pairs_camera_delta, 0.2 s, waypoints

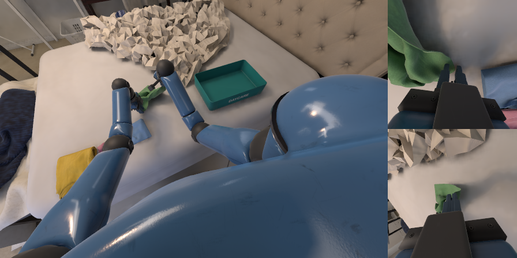R -182 -270 767, -27 -6 96, 79 56 25, 2. L -338 -122 832, 7 38 92, 5 92 -38, 17. Base. Camera 691, 0 -48 -88

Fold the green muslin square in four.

R: position x=+0 y=-1 z=+1 rotation rx=+0.0 ry=+0.2 rz=-0.8 grip=-2 | L: position x=+0 y=-3 z=+4 rotation rx=+0.1 ry=+0.0 rz=+0.2 grip=-8 | base forward=+0 left=+0 turn_left=+0.0
